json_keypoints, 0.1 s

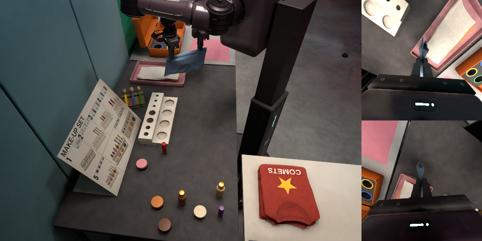R 353 -40 194, 0 0 -100, -92 40 0, 5. L 421 118 193, 0 0 -100, 92 -39 -1, 7. Base. Camera -411 930 963, 47 -48 -74, -74 -67 -3
{"right": {"points": [353.1, -40.1, 314.1, 364.8, -45.1, 194.1, 341.6, -35.0, 194.1]}, "left": {"points": [421.4, 117.2, 313.1, 433.2, 112.3, 193.0, 408.6, 122.8, 193.2]}, "base": [0.0, 0.0, 0.000]}

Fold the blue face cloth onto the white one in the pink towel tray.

{"right": {"points": [375.1, -34.9, 313.7, 387.3, -40.7, 193.7, 363.3, -28.1, 193.7]}, "left": {"points": [455.4, 117.0, 313.1, 467.7, 110.5, 193.1, 443.2, 123.2, 193.1]}, "base": [0.1, -0.1, 0.000]}
